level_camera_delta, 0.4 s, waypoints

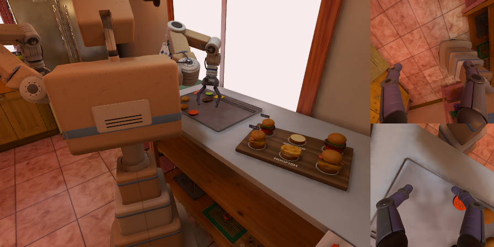R 98 466 1045, -16 92 -35, -90 0 43, 83, tips 0 -50 146, 0 49 147. L -707 363 994, 0 100 0, 97 0 26, 126, tips 0 75 146, 0 -74 147. Base. Camera 572, -3 49 87, 100 5 0

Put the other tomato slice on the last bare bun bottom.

R422543596504501498501t500500500i500501500 L500500500 B500500500
